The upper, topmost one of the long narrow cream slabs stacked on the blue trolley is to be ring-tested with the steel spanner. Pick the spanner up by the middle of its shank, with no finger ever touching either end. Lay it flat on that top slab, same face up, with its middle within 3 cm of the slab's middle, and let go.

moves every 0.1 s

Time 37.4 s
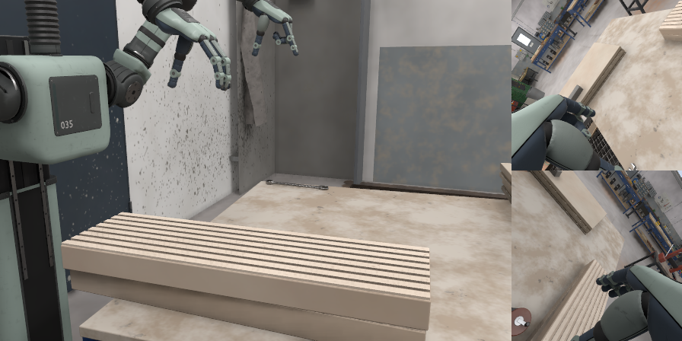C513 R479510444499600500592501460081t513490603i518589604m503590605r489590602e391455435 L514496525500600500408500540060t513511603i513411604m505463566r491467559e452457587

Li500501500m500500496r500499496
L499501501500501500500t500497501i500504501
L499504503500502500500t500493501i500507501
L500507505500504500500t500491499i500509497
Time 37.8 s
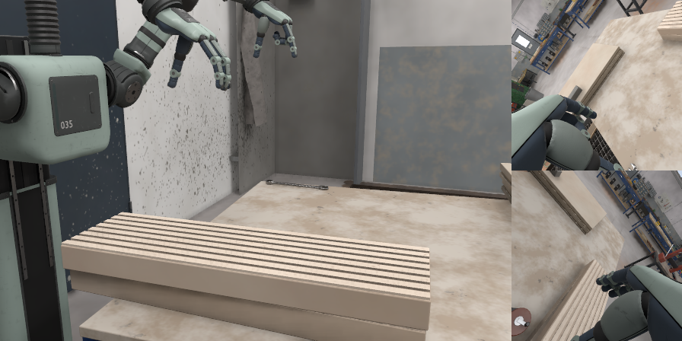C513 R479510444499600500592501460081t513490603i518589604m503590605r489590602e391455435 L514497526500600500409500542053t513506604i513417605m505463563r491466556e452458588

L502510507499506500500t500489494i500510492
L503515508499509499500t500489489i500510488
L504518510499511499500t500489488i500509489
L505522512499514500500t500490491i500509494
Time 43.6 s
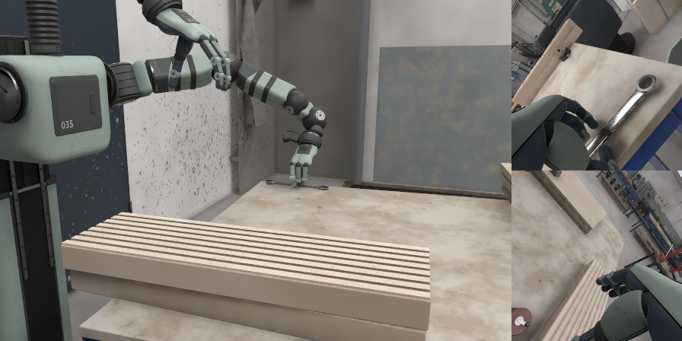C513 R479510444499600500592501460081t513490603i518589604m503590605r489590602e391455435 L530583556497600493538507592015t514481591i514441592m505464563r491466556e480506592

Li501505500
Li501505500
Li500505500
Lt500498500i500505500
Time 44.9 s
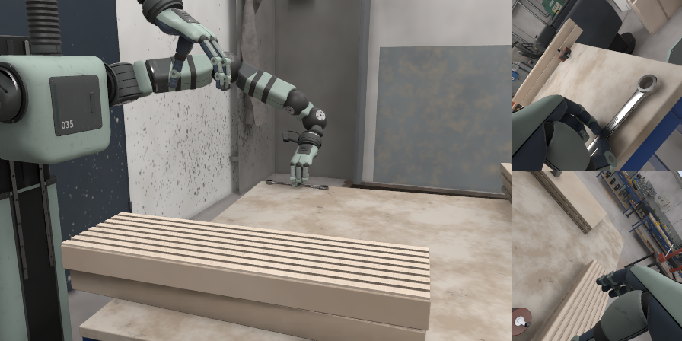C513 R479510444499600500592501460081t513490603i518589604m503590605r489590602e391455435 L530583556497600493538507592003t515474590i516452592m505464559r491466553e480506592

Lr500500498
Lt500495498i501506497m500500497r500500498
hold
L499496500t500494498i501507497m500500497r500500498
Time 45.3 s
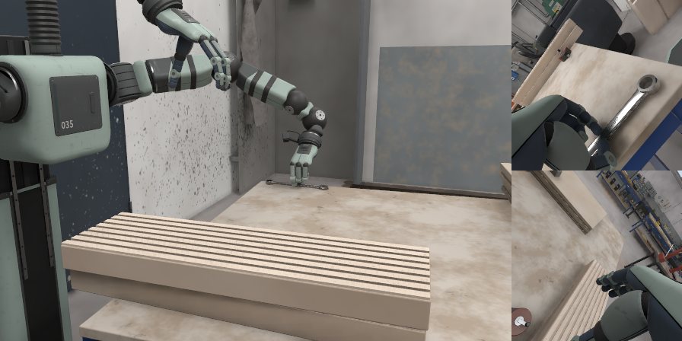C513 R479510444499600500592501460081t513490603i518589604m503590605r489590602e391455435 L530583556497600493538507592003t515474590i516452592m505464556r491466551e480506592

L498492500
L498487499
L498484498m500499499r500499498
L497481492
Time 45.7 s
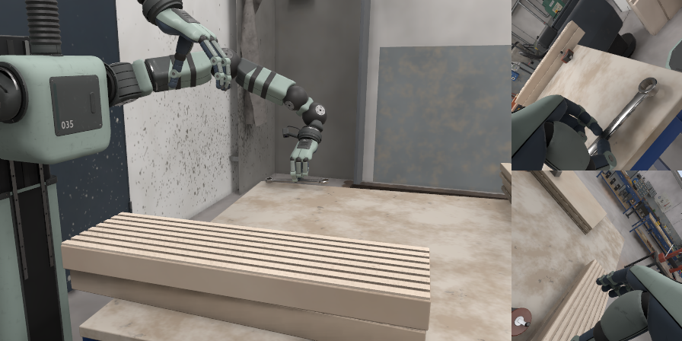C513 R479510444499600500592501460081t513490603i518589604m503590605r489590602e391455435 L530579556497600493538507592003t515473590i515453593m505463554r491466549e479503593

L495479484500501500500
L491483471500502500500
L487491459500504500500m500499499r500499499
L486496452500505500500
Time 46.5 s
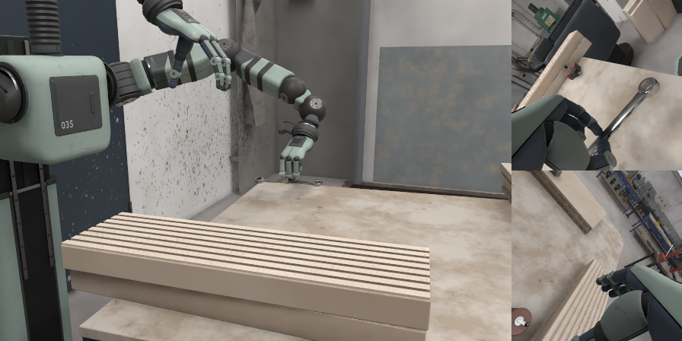C513 R479510444499600500592501460081t513490603i518589604m503590605r489590602e391455435 L522573523496600494548507587003t515473590i515453593m505462552r491464547e481498580

L485498449500507500500
L485499450500507499500
L485500450500506500500
L486502454499506500500
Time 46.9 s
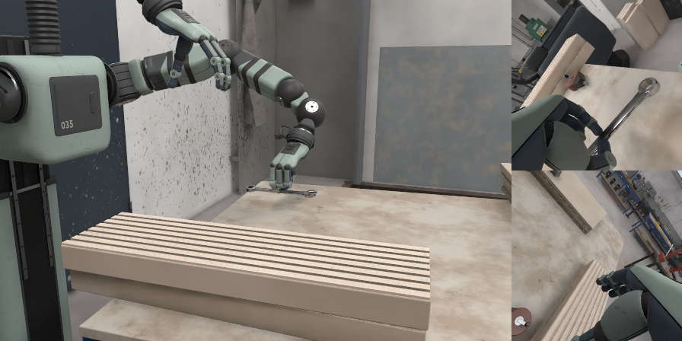C513 R479510444499600500592501460081t513490603i518589604m503590605r489590602e391455435 L516573502496600495556506582003t515473590i515453593m505462552r491464547e482499565

L487505460499506500500
L490508470500504500500
L493511479500502500500
L496512489
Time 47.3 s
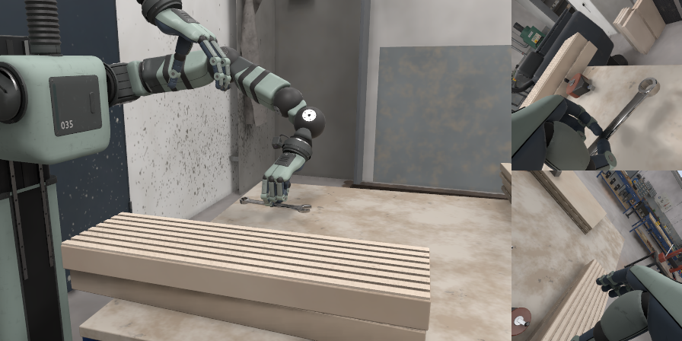C513 R479510444499600500592501460081t513490603i518589604m503590605r489590602e391455435 L512576488495600495562507578003t515473590i515453593m505462552r491464547e482504553

L498512496
L499507500
L499502501
hold
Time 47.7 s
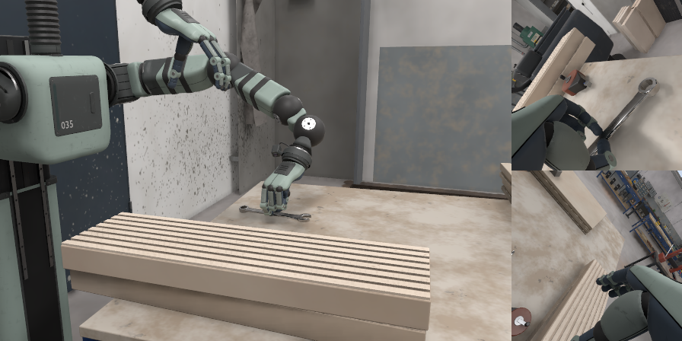C513 R479510444499600500592501460081t513490603i518589604m503590605r489590602e391455435 L512580487495600495562507578003t515473590i515453593m505462552r491464547e482507552

Li502507495
hold
hold
L499499501
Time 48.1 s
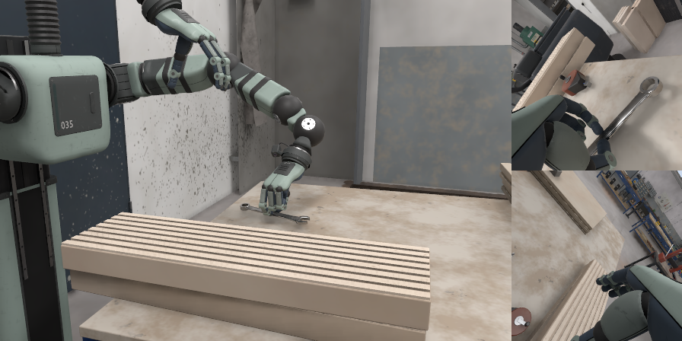C513 R479510444499600500592501460081t513490603i518589604m503590605r489590602e391455435 L512580487495600495562507578003t515473590i517453593m505462552r491464547e482507552

L499499502
hold
hold
hold
L499500500
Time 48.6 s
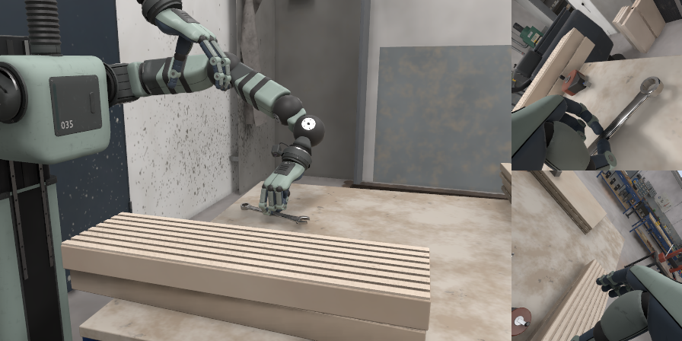C513 R479510444499600500592501460081t513490603i518589604m503590605r489590602e391455435 L512580487495600495562507578003t515473590i517453593m505462552r491464547e482507552

L499502500
L498504501
L498505501
L499505501
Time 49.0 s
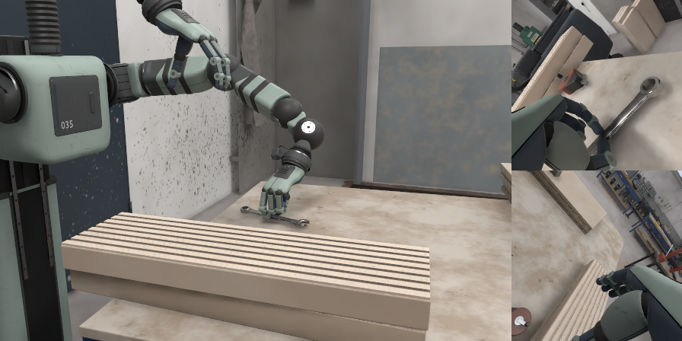C513 R479510444499600500592501460081t513490603i518589604m503590605r489590602e391455435 L512582487495600495562507578003t515473590i517453593m505462552r491464547e482508552

L499505500
L499505501
L499499501
hold
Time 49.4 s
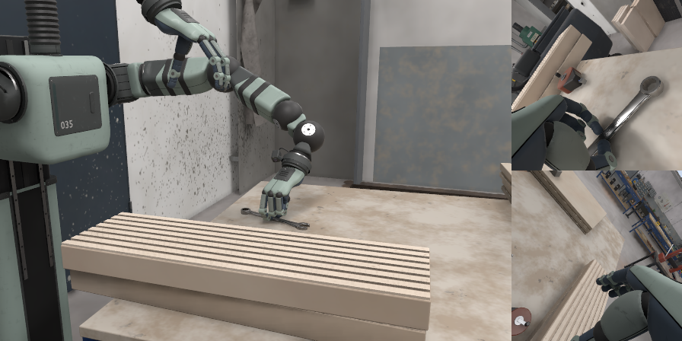C513 R479510444499600500592501460081t513490603i518589604m503590605r489590602e391455435 L512583487496600495562507578004t515474591i517453592m505462552r491464547e482509551

hold
hold
hold
hold
hold
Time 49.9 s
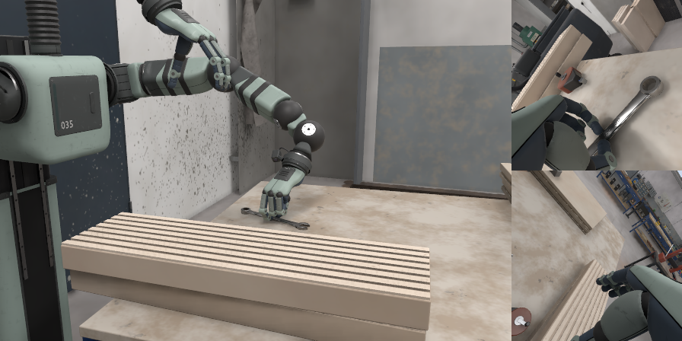C513 R479510444499600500592501460081t513490603i518589604m503590605r489590602e391455435 L512583487496600495562507578004t515474591i517453592m505462552r491464547e482509551

Lt501494498
L498500500
hold
hold
hold
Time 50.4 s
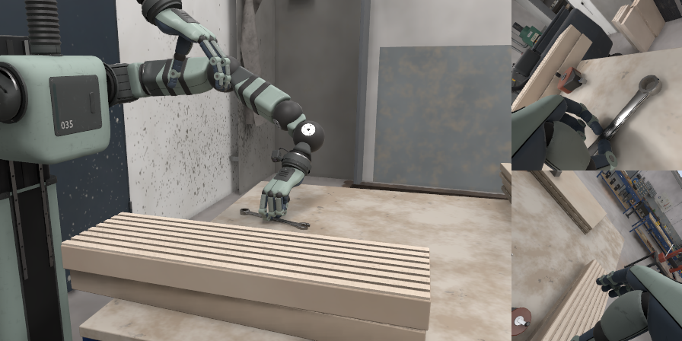C513 R479510444499600500592501460081t513490603i518589604m503590605r489590602e391455435 L512583487496600495562507578004t515474591i517453592m505462552r491464547e482509551

Lt500497499i500503498
Lt499500500i500501500
Lt500501500i500499500
hold
L499500501t500502500i500498500
Lt500502500i500498500
Lt500505500i500495500
Lt499506500i499491500m500501504r500501504
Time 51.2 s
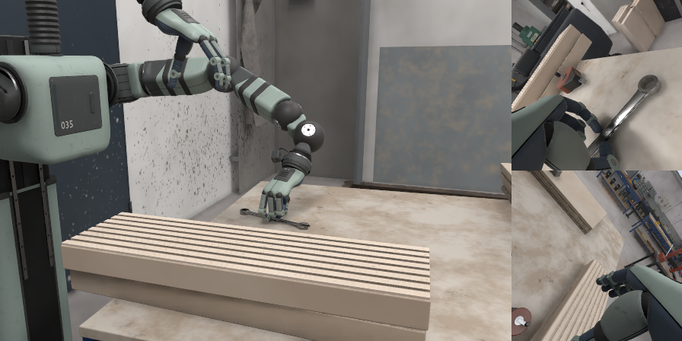C513 R479510444499600500592501460081t513490603i518589604m503590605r489590602e391455435 L512583487496600495562507578010t515478591i517449592m505462552r491464547e482509551

Lt499503500i498492500m500502506r500502505
Lt499500500m500501507r500502506
Lm500500506r500501505
hold
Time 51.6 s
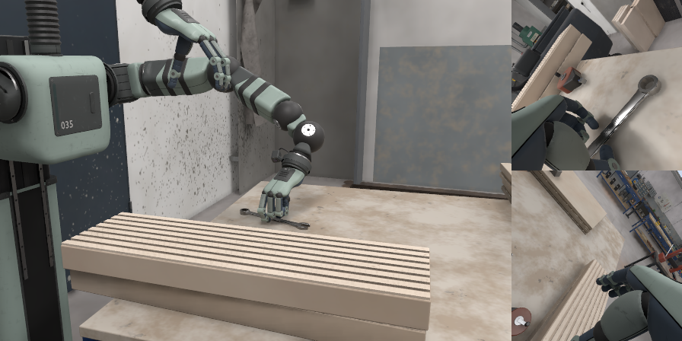C513 R479510444499600500592501460081t513490603i518589604m503590605r489590602e391455435 L512583487495600495562507578014t514480591i515442592m505463560r491466554e482509551

Lt500499500r500500502
Lm500500501
Lr500500501
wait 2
Rm500499500
Ri498500500m500487500r500493501
Ri497500500m500460488r500468497
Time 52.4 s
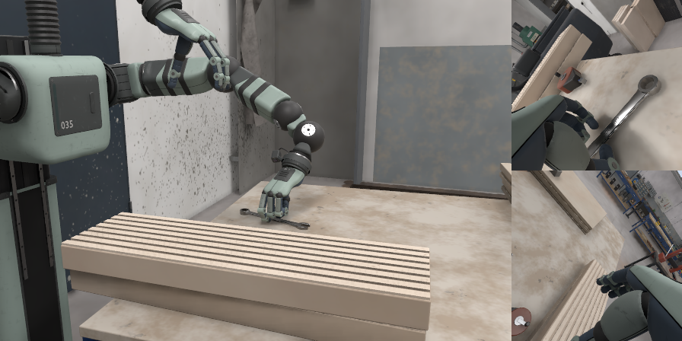C513 R479510444499600500592501460081t513490603i517589604m503582605r489586603e391455435 L512583487496600495562507578014t514479591i515442592m505463562r491466555e482509551

Ri496500500m501453471r501447475
Ri497500500m502463460r502454458
Rm502484468r502476461
Ri499500500r501494478
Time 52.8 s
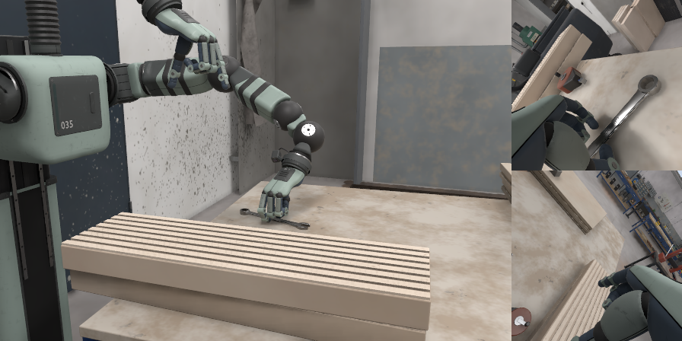C513 R479510444499600500592501460061t513490603i513589604m505537565r491534563e391455435 L512583487496600495562507578014t514479591i515442592m505463562r491466555e482509551

hold
Rr500500495
R500501502500499500500t500503501i500497501 L499496501t499502500i499498500
R501503504500498500500t500506501i500494501 L499491501
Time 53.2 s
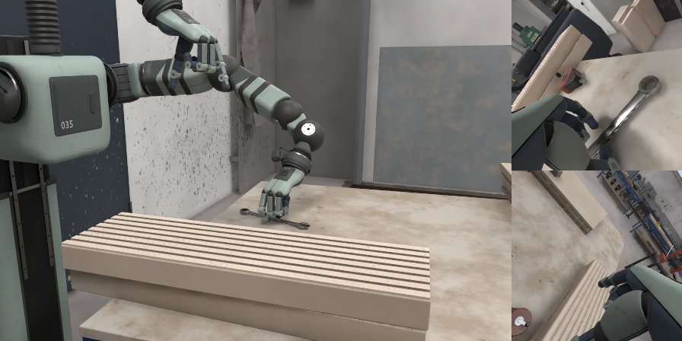C513 R479511444499600500592501461059t513491604i513587604m505537563r492534556e391456435 L512582487496600495562507578015t514480591i514441592m505463562r491466555e482509551

R504506507500496500500t500509499i500491498r500500499 L499484501t499503500i499497500
R506509510500494499500t500510494i500490493 L499477500t499505500i499494500
R509512513500490499500t500511489i500490489 L499469502t499508500i499492500
R511516516500487499500t500511488i500490489 L500461507t499510502i499490502
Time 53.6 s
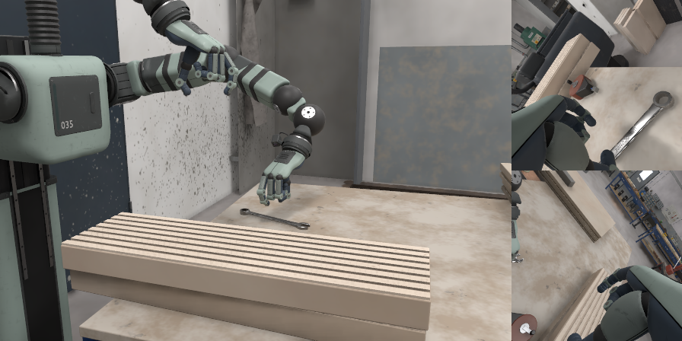C513 R482515449500600500596501471038t513504597i513573597m505537563r492534556e394457434 L512572488496600495562507578025t513486591i513434592m505463562r491466555e482503553

R514519520500485499500t500511491i500490493 L501457516t500512506i500489506
R516522523500483499500t501511495i501490496 L502458528500501500500t500512509i500489509
R518523525501481498500t501508498i501494499 L504465539t500511511i500491511
R519524525501481498500t501506498i501494498m500500499r500500499 L505473547t502511508i500492508
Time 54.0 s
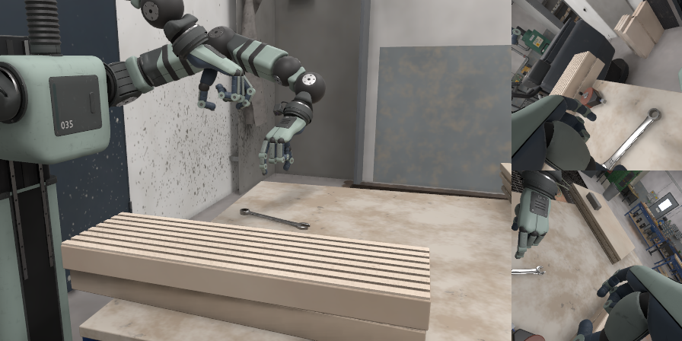C513 R490525458501600501600499497021t514516590i514563591m505537563r492534556e400461432 L514556500496600495562507578047t513501602i513420604m505463562r491466555e480491563

R519525525500481499500t500499500i500499500 L506479551t502510503i500490502
R518525525500481499500t500501500i500498500 L506481552t500507500
R518524525501481498500 L506482551t499505499
R518524524501482498500i500497500 L505483550
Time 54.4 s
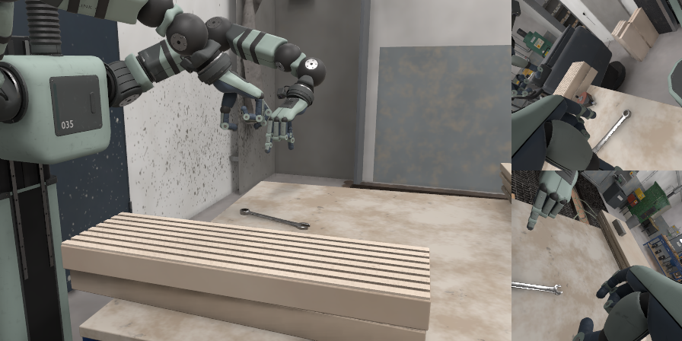C513 R498535469502600502597497524019t514518590i514560591m505537562r492534555e410468433 L517548522495600494562507578058t513510603i513414605m505463562r491466555e476484577

R518526523500482498500t501510497i502489496m500500498r500500498 L504484545
R517527524500481499500t500501500i500500501m500500501r500500501 L503486539
R516528522501481499500r500500501 L503489529501500499500
R516528520501481498500i499506502 L502492520
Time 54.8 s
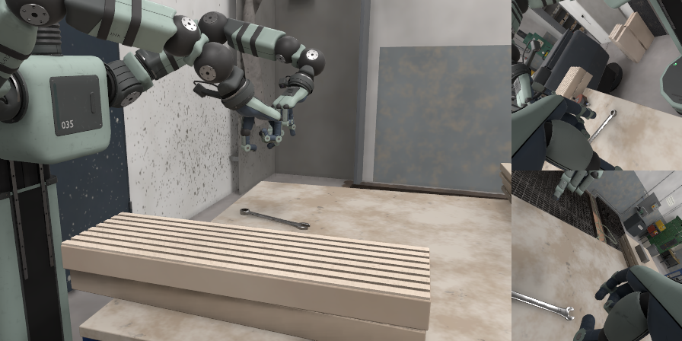C513 R506547479503600503587496549015t514520590i514558592m505537562r492534555e420476436 L519543537496600495562507578059t513511603i513414605m505463562r491466555e473480585

R514531518501482498500 L500495511
R512533516500482498500
R510534514500483499500e521533509 L498499501
R507534511500485499500
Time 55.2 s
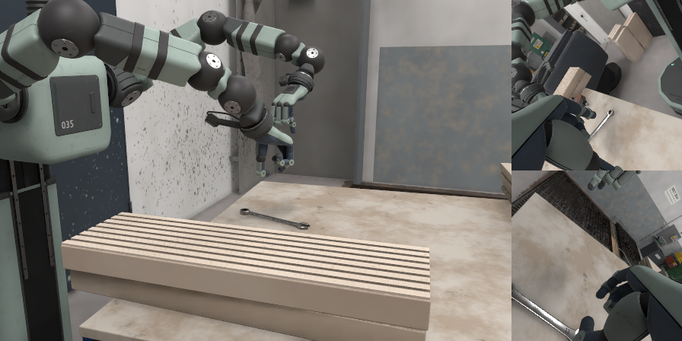C513 R511561486504600504571494570017t514519590i514560591m505537563r492534556e429488440 L519543539496600495562506578059t513511603i513414605m505463562r491466555e472479586

R504532507501488499500
R502527504501491499500
R500523501500495499500
R499519500500497499500
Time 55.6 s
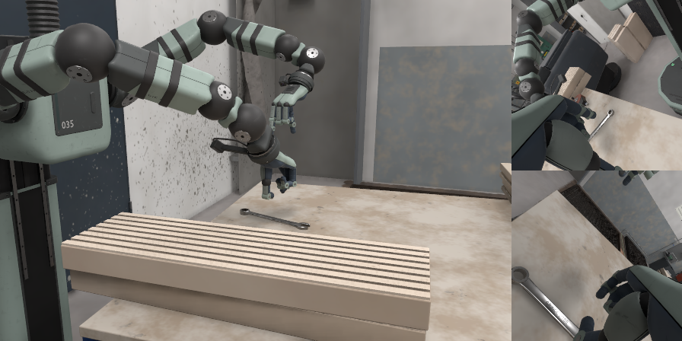C513 R513573487504600505563493578017t514519590i514560591m505537563r492534556e434497443 L519543539496600495562506578059t513511603i513414605m505463562r491466555e472479586

R499515500
R499510500
R499506500
R498502499
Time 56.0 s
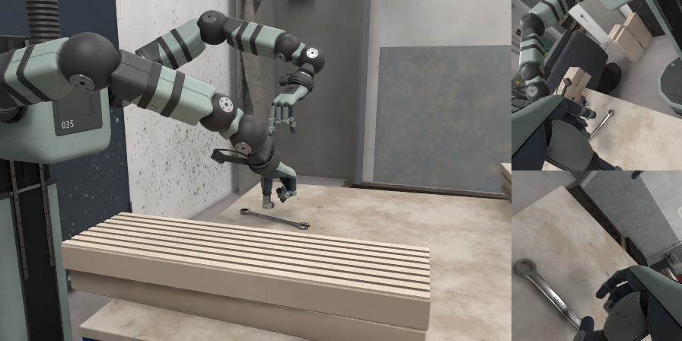C513 R513577488504600506562493578017t514519590i514560591m505537563r492534556e435501443 L519543539496600495562506578059t513511603i513414605m505463562r491466555e472479586

R498500499
hold
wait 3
R497498500 L498499498
hold
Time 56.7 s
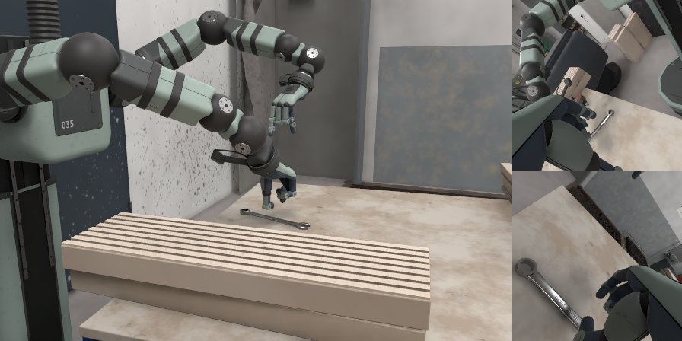C513 R512577488504600506562493578017t514519590i514560591m505537563r492534556e435501443 L519543539496600495562506578059t513511603i513414605m505463562r491466555e472479586

R498498499
hold
hold
hold
R497502500
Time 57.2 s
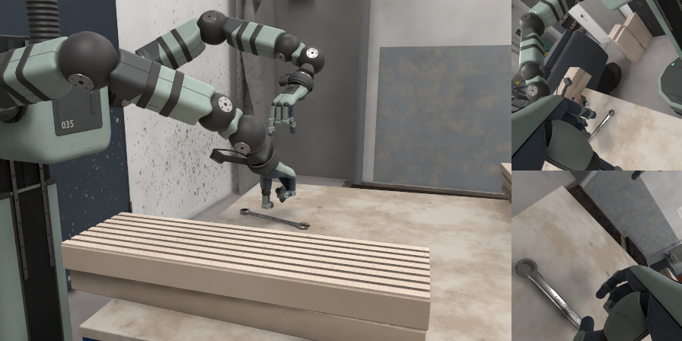C513 R512577487504600506562493578017t514519590i514560591m505537563r492534556e435500443 L519543539496600495562506578059t513511603i513414605m505463562r491466555e472479586

R497504500
R497505499500499500500
R497505499
R496505500
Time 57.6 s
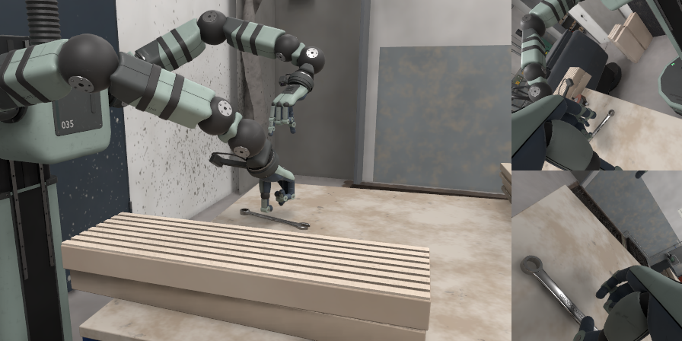C513 R512579487504600506561493579017t514519590i514560591m505537563r492534556e435501443 L519543539496600495562506578059t513511603i513414605m505463562r491466555e472479586

R496505500
R497505499
R498505499
R499505499
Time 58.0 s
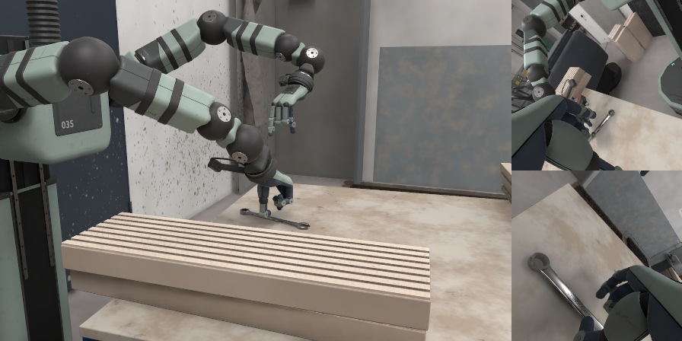C513 R511581487504600506561493579017t514519590i514560591m505537563r492534556e435503442 L518543539496600495562506578059t513511603i513414605m505463562r491466555e472479586

R499505500
R498505500
R498505500
R498505499
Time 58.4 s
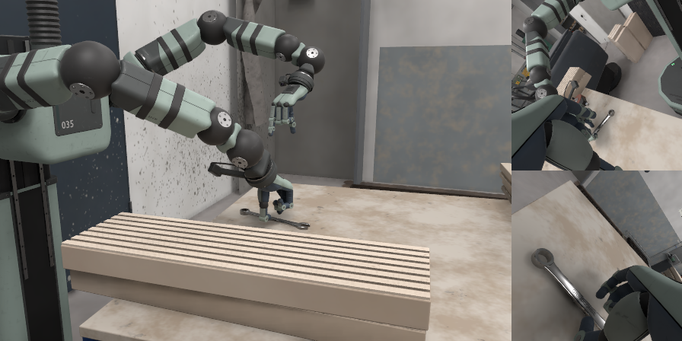C513 R511584487504600506561493579017t514519590i514560591m505537563r492534556e435504443 L519543539496600495562506578059t513511603i513414605m505463562r491466555e472479586

R499505499
R499505499
R499505500
R498499500
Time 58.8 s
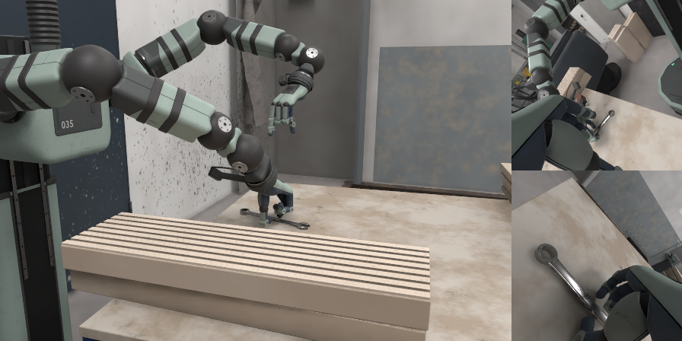C513 R511585487504600506561493579017t514519590i514560591m505537563r492534556e436506443 L518543539496600495562506578059t513511603i513414605m505463562r491466555e472479586

Rt500500501
hold
hold
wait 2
Rt500502500i500498500
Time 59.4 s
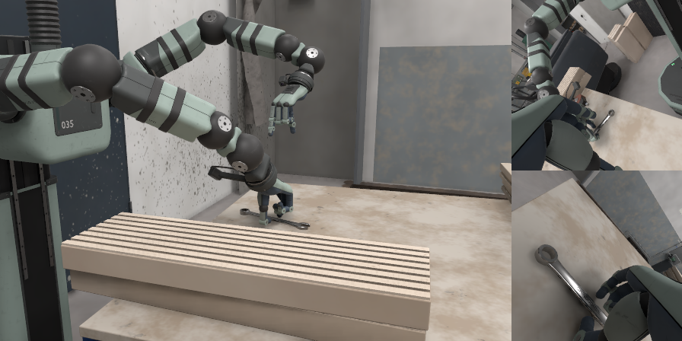C513 R511585487504600506561493579017t514519590i514560591m505537563r492534556e436505443 L518543539496600495562506578059t513511603i513414605m505463562r491466555e472479586

Rt500505500i500495500
hold
Ri500495500
Ri501495500
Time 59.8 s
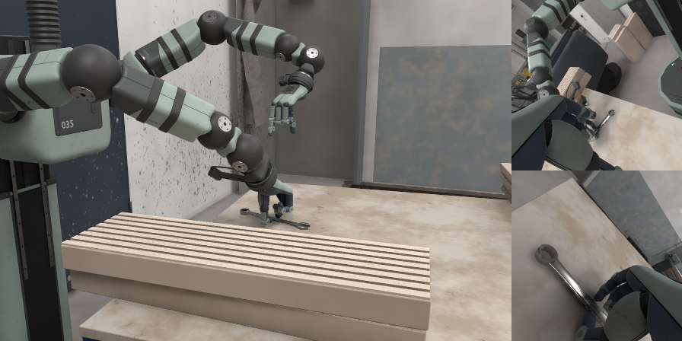C513 R511585487504600506561493579009t514524590i515554592m505537563r492534556e436505443 L519543539496600495562506578059t513511603i513414605m505463562r491466555e472479586

Ri501495500
Rt501502500i501495500
Rt500503500i500495500
Rt500503500i500495500
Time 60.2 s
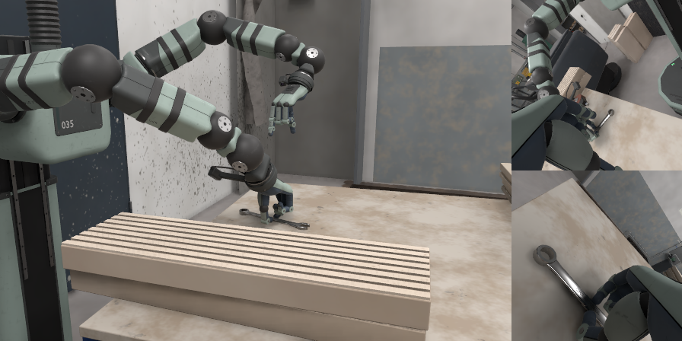C513 R511585487504600506561493579005t514526590i515549592m505537563r492534556e436505443 L519543539496600495562506578059t513511603i513414605m505463562r491466555e472479586

Rt500500501i500499500
Rt500501499i500498498m500500499r500500499
Rt501504498i501496497m500500497r500500498
Rt501505497r500500497
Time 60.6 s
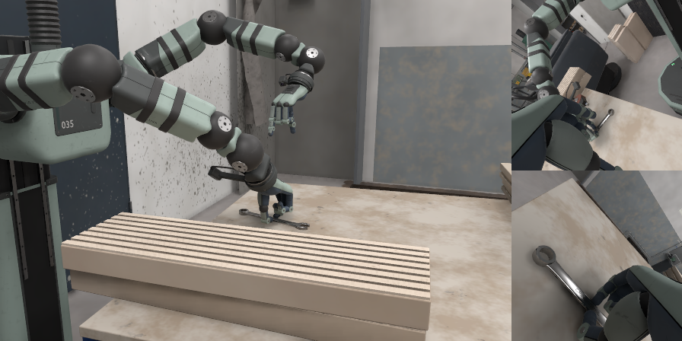C513 R511585487504600506561493579004t514526590i515548591m505537561r492534554e436505443 L519543539496600495562506578059t513511603i513414605m505463562r491466555e472479586

Rt501506498i501494498m500500497
Rm500500497r500500498
Rr500500498
Ri501494497m500500497r500500498
R499498499r500500498
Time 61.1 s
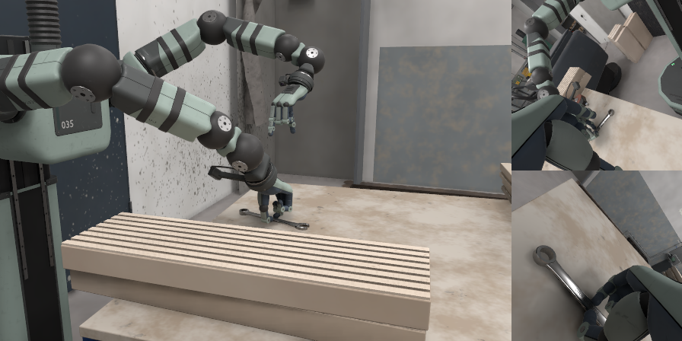C513 R511585487504600506561493579004t515526590i515548592m506537557r492534551e436505443 L518543539496600495562506578059t513511603i513414605m505463562r491466555e472479586

R499495499
R499490500m500500498r500500498
R498485500
R497481497
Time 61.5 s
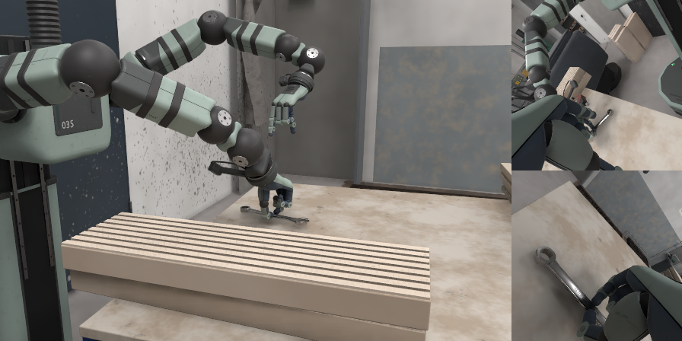C513 R511582487504600506561493579003t515526590i515548592m506537555r492534549e435503443 L519543539496600495562506578059t513511603i513414605m505463562r491466555e472479586

R497475491m500500498r500501499
R496470483
R494468470
R492468460500499500500
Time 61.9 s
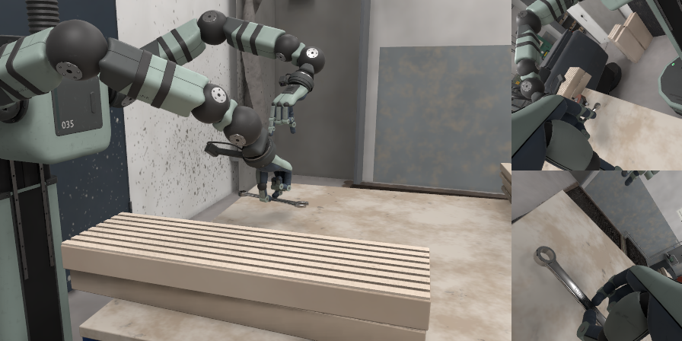C513 R510571480504600506561493579003t515526590i515548592m506537553r492535548e431495438 L519543539496600495562506578059t513511603i513414605m505463562r491466555e472479586

R491470454m500501500r500501499
R490472452
R490476450
R490480449
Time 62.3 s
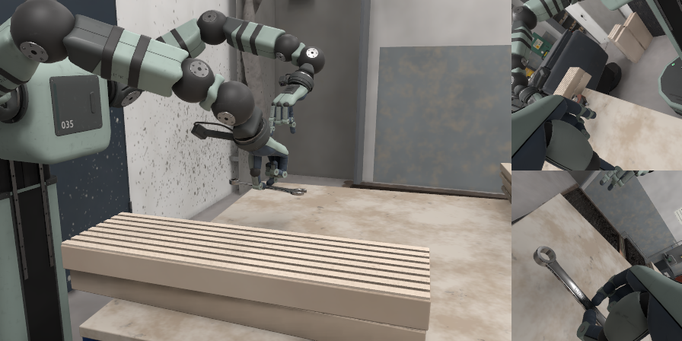C513 R507559460504600506561493579004t515526590i515548592m506538553r492536547e423489429 L518543539496600495562506578059t513511603i513414605m505463562r491466555e472479586

R490485448
R490489446
R490494445
R490498445
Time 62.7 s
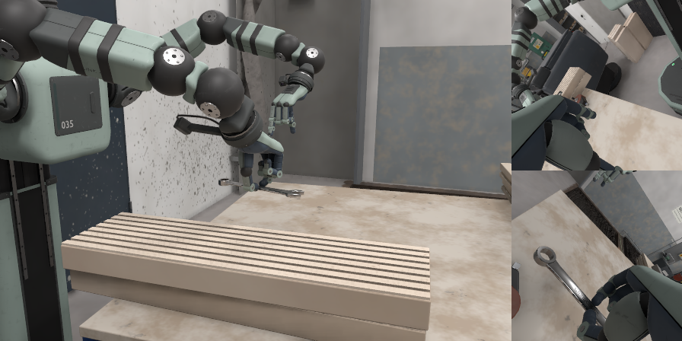C513 R503555438504600506561493579004t515526590i515548592m506538553r492536547e418489423 L518543539496600495562506578059t513511603i513414605m505463562r491466555e472479586

R489499446
R489500447499500500500
R490503450
R491506457
